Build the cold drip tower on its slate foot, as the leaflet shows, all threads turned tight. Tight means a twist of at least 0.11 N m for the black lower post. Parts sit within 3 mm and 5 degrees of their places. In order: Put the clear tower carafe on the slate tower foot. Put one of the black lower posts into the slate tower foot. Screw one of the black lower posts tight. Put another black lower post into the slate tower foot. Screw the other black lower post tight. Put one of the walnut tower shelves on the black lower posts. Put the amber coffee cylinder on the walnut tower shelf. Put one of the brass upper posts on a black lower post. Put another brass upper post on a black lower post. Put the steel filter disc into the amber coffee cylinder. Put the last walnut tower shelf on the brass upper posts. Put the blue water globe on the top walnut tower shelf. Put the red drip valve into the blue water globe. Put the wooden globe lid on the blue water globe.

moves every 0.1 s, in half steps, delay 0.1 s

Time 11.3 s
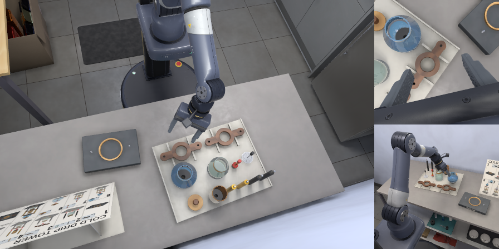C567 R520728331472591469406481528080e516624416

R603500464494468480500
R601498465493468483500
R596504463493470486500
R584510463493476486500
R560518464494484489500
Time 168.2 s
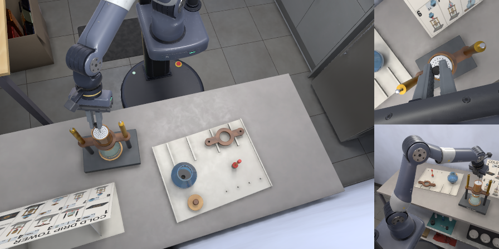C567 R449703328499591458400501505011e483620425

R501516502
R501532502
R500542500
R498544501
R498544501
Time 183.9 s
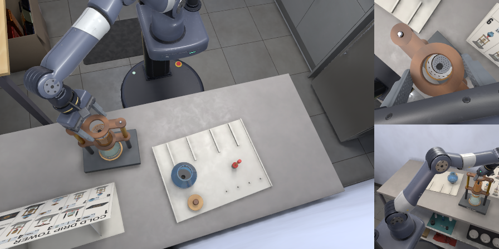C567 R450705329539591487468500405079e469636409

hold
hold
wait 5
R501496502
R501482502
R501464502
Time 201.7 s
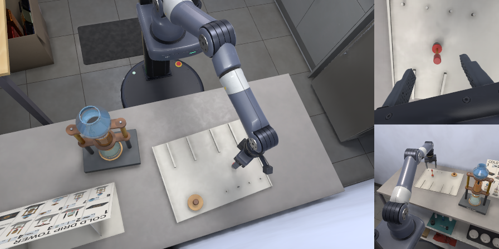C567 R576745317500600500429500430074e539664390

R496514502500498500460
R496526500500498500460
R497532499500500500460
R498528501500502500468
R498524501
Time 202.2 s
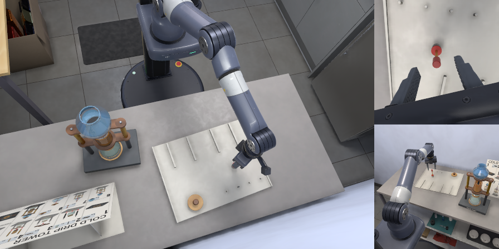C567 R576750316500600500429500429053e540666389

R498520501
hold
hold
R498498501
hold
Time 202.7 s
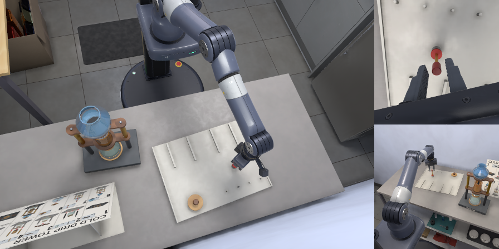C567 R576754316500600500429500430030e540668388

R498498501499500498470
hold
hold
hold
hold
hold
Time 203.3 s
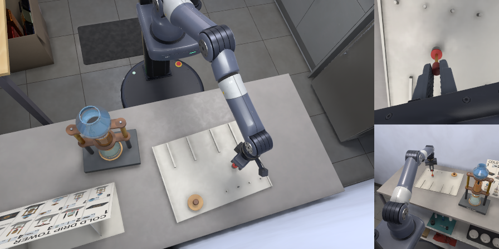C567 R576754316500600500429500430012e540668388

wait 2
R497480504
R497460504
R498438501
R495428503
R478416505500504500500
R456414507500508500500
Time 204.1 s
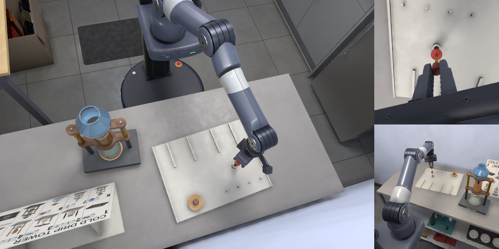C567 R576742317500600500429500430012e539662390

R433420510500512500500
R417432514498514501500
R408438514498516501500
R410438513498518501500
R410438513498518501500
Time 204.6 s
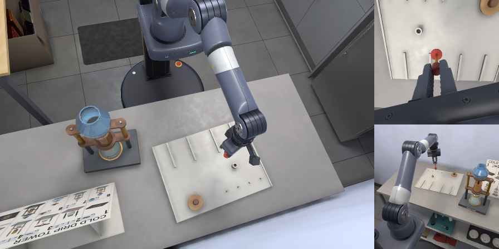C567 R558723319500600498421499438012e528644397

R411440515498516501500
R409438516497516499500
R411438515497516499500
R411438515498518501500
R410438513498518501500
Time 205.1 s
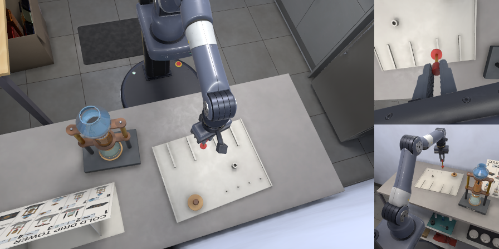C567 R534706322500600496412498452012e515631406

R408438514498516501500
R411440515498516501500
R411438515498518501500
R411438515498518501500
R411438515498516501500
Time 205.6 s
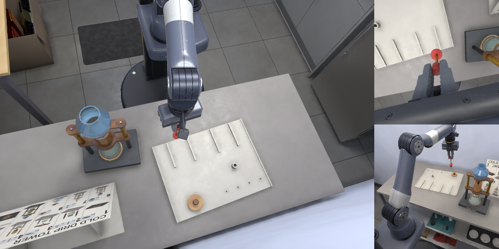C567 R509690326499600494406497467012e505624414

R411438515498516501500
R413440514497516499500
R413440514497518499500
R411440515498518501500
R411440515498516501500
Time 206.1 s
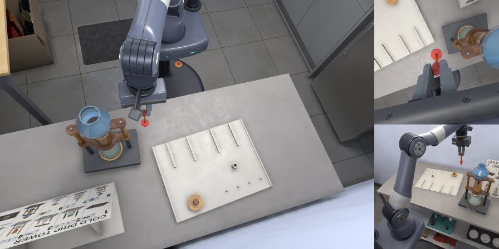C567 R485673329499600492402497482012e496622418

R413440514498516501500
R413438514498518501500
R415442515498516501500
R421450512498514501500
R435474505498512501500
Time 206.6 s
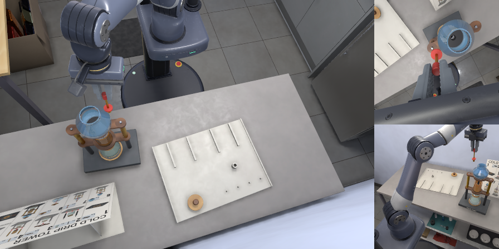C567 R461657333497599490400497498012e487625415

R450500495500510500500
R470516491500506500500
R486522491
R498514496
hold
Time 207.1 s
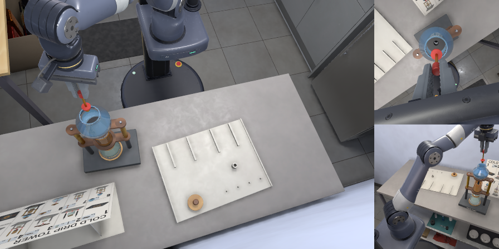C567 R449656331496599490400497506012e480630410

hold
R501498502
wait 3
R504500503
hold
hold
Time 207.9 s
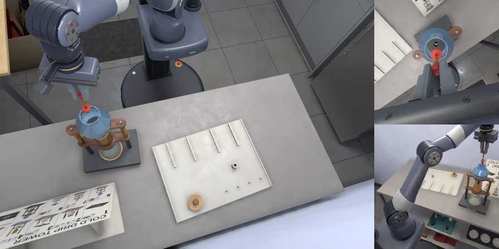C567 R449657331496599490400497506012e480630410

hold
R496510493
R493526486502500499500
R494548489505500497500
R499560498509500495500
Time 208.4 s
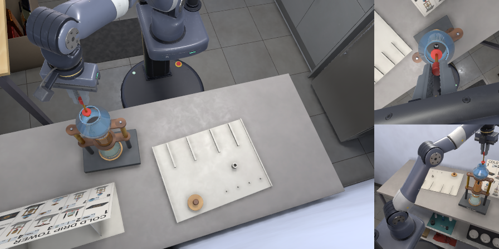C567 R449662329497600491400497506012e480632409

R502560504510500497500
R500556504508500498500
R500544504
R500534504502500499500
R501528502
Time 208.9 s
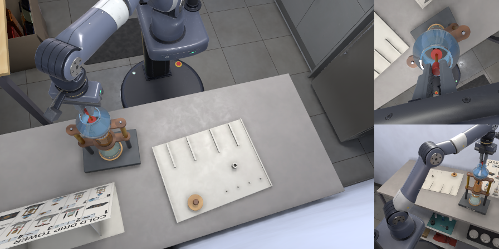C567 R449677329499600498400499505012e480632408

R501528502
R501522502
R501516502
R501516502
R501518502
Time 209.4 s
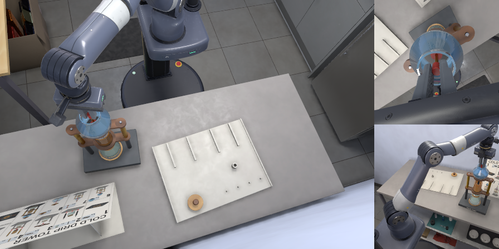C567 R449683329499600498400500505012e480631409

R501518502
R501516502
R499508503
R499502503
hold
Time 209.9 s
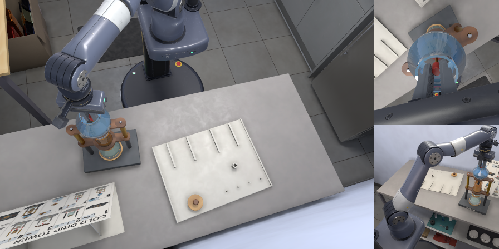C567 R449687329500600498400500505012e480631409

hold
R500502500500500500510
R500502500500500500507
hold
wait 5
R499488503
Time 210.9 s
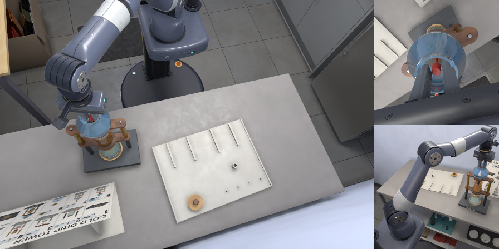C567 R449687329500600498400500505019e480631409

R499470503
R502456504
R502446504
R506438499
R518432491497496499500
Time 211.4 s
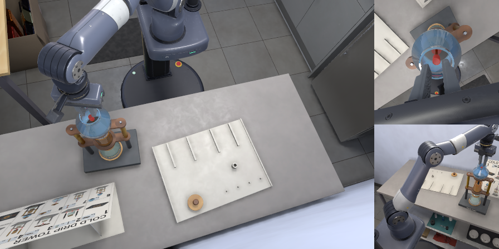C567 R449677329499600498400500505019e480632408

R539456480495492498500
R561508466490490498500
R575550454487488498500
R580560454487486498500
R578560455487486498500
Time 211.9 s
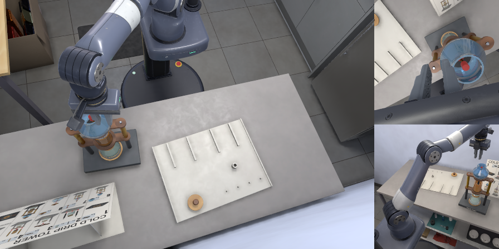C567 R463677320502600491400501497019e484632406

R578560455486486496500
R580560454486486496500
R580560454486486496500
R580560454487486498500
R578560455487486498500
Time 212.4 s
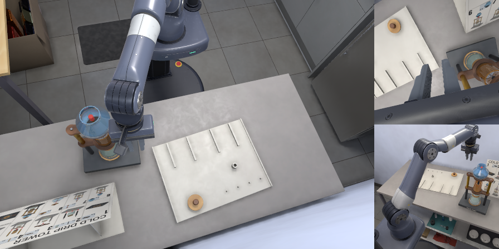C567 R485694307506598480401503483019e492633404

R578558455485486497500
R579558456485486497500
R579558456487488498500
R578558455487488498500
R578558455486486496500
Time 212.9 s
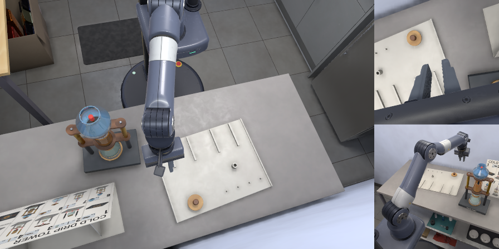C567 R507711295512595470404502471019e500639397

R578558455486486496500
R576562456486486496500
R573566457487486498500
R563570465487488498500
R550578471490492498500
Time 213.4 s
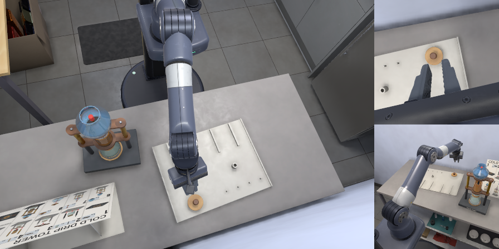C567 R528728282519590461409501458019e508652388

R534580480493494499500
R519582490496496497500
R509574495
R504560498497500499500
R501546502
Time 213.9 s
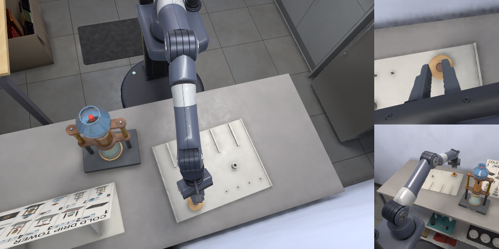C567 R535750278521589459411500455019e512665381

R499536503
R498522501
R498510501
hold
R499498503
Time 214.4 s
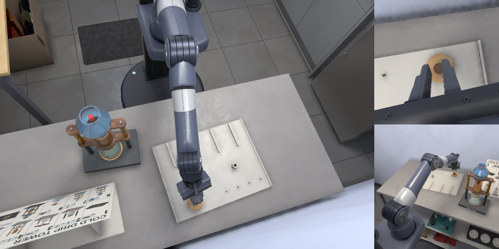C567 R535757278521588458411500455019e513669379

hold
R501506502500500500522
R503524501
R503538501
R501542502
R499538503
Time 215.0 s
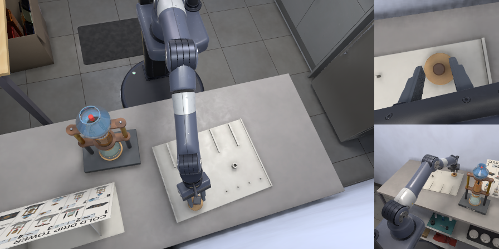C567 R535763278521588458411500455041e513673378

R499530503
R499518503
R499506503
hold
hold
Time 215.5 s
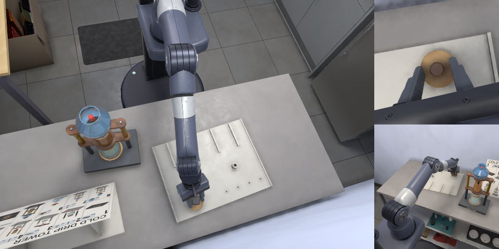C567 R535769278521588458411500455041e513677377

hold
hold
R498498501
hold
R498498501
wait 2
R498498501500500500460
R500498500500500500460
R501498502500500500460
R499498503
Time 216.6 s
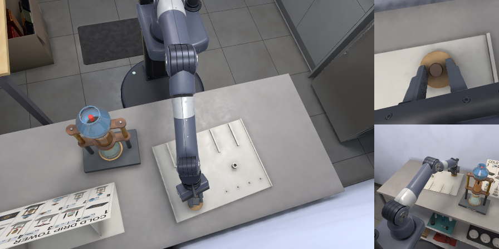C567 R535769278521588458411500455026e513677377

hold
hold
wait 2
R501478502
R501454502
R499428503
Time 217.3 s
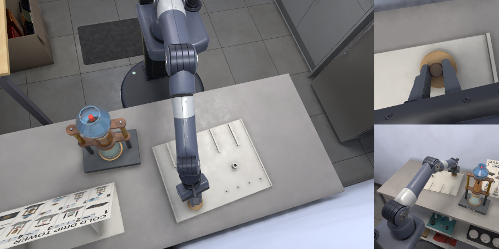C567 R535768278521588458411500455020e513676377

R498412501
R498398501
R497392504
R490392507
R481394512500504500500
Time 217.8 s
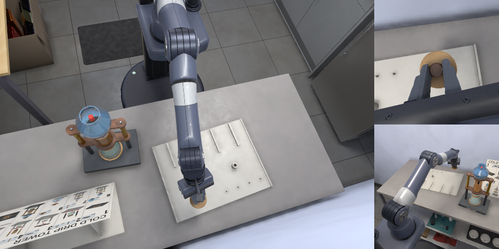C567 R535744278521588458411500455020e512662382

R466398522500506500500
R451408530500508500500
R435420539500512500500
R428430544502514499500
R422434545502514499500
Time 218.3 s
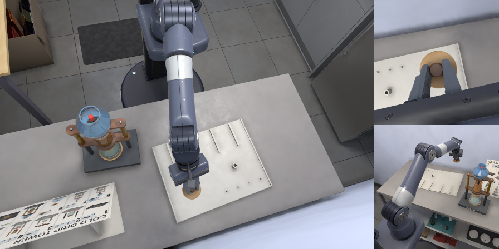C567 R524718284518588456408500461020e507645392

R420436546500514500500
R421438548501514502500
R421438548501516502500
R421438548500516500500
R421438548500514500500
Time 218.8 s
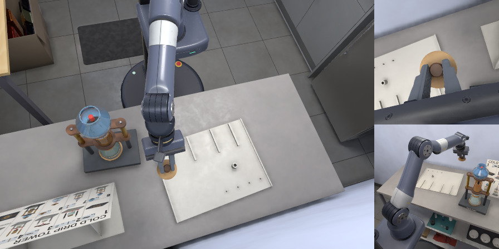C567 R503701297512588454403500474020e499630406

R421438548500514500500
R421438548501514502500
R421438548503514501500
R423438547502516499500
R420438549500516500500
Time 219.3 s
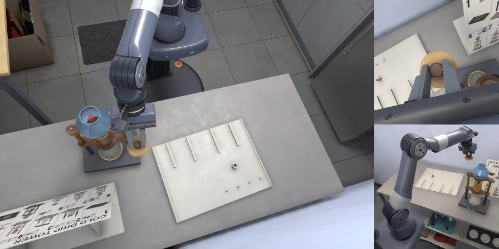C567 R482684309506588453401500487020e493621419

R421438548500514500500
R422440545500514500500
R428446544501514502500
R441466538501512502500
R454492529500508500500
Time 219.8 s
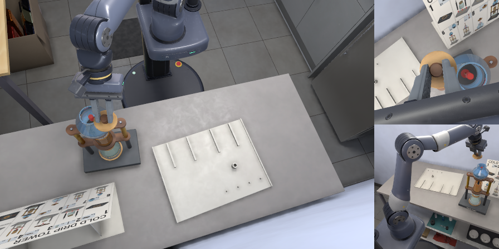C567 R461668321500588453400500501020e489617429

R473514517500504500500
R489522506
R498518501
hold
hold
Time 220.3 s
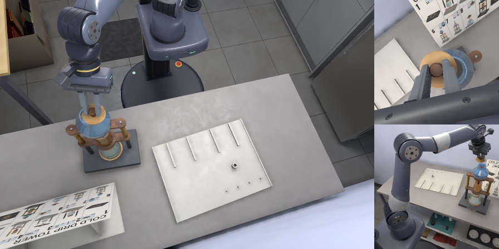C567 R454670325498588453400500505020e488616431

R501498502
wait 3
R501500502
hold
hold
R487504509
R473508514498502501500
R473514514
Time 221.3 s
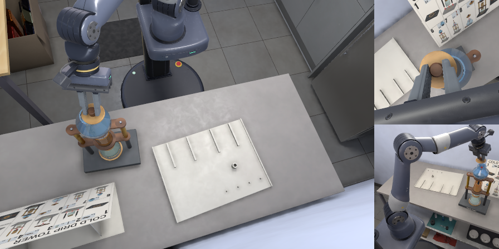C567 R452671326498588453400500505020e488616431

R483518511
R492520506
R497516504
R501516502
R500516500
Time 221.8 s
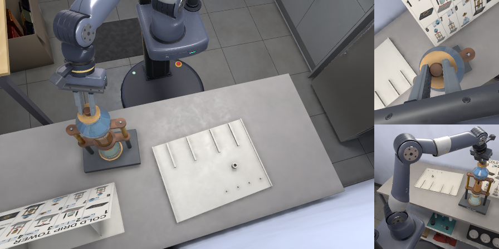C567 R449676328497588453400500506020e487616432

hold
hold
hold
R501500502500500500527
hold
hold
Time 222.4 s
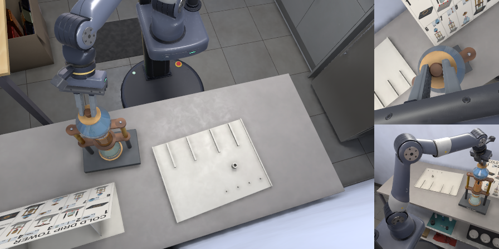C567 R449678328497588453400500506021e486616432

hold
hold
hold
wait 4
R501496502
R501480502
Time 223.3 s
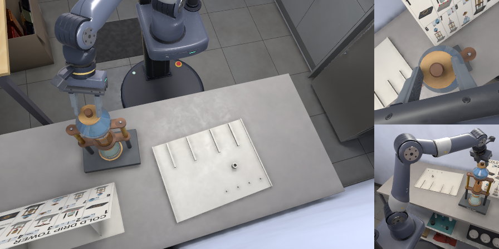C567 R449678328497588453400500506047e486616432

R501464502500498500500
R511452508500494500500
R524450517502488499500
R544456529503480501500
R560466536503472501500
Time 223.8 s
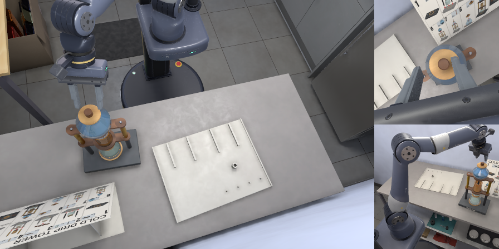C567 R453667330500588453400500499047e488615434

R566470540504470500500
R564472541504470500500
R561472538504470500500
R557474536504472500500
R543480527504480500500
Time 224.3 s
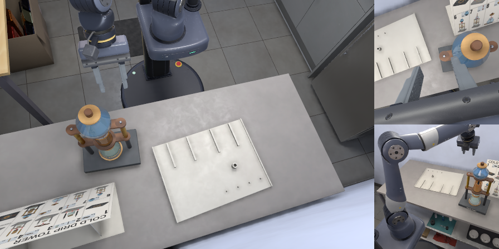C567 R470659341512590458404500471047e493612443

R531486520503486501500
R515492510
hold
hold
hold
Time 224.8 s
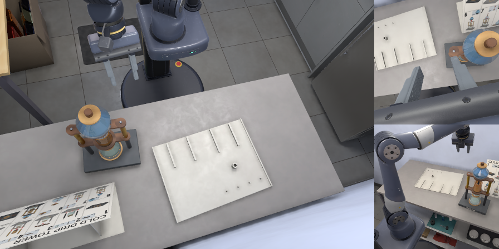C567 R475657344515591460407500463047e495611447

hold
hold
R498500501
hold
hold
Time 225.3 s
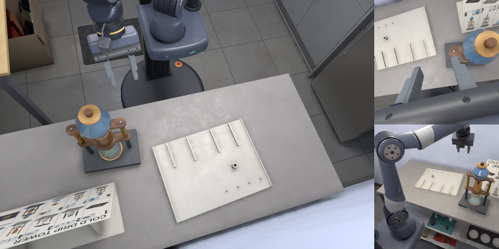C567 R475657344515591460407500463047e495611446

R500500500
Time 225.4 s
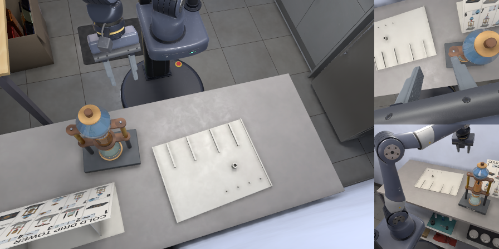C567 R475657344515591460407500463047e495611446

hold
hold
hold
hold
hold
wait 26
done
